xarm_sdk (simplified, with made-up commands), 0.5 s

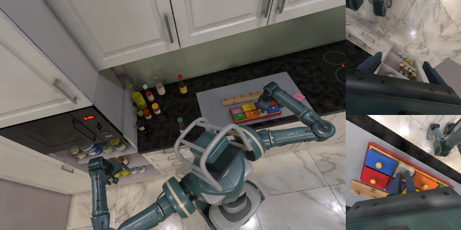R 181 -518 72, 0 0 -100, -25 97 0, 12. L 336 421 205, 0 0 -100, 0 100 0, 110. Base. Camera -152 150 1118, 55 -16 -82, -55 -81 -21
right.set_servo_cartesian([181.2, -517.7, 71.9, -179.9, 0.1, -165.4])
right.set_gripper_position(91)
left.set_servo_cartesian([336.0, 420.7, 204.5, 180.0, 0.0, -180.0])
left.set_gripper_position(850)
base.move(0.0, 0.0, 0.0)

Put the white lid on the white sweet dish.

right.set_servo_cartesian([181.2, -517.8, 70.8, -180.3, -0.2, -165.9])
right.set_gripper_position(184)
base.move(-0.1, -0.1, 0.0)
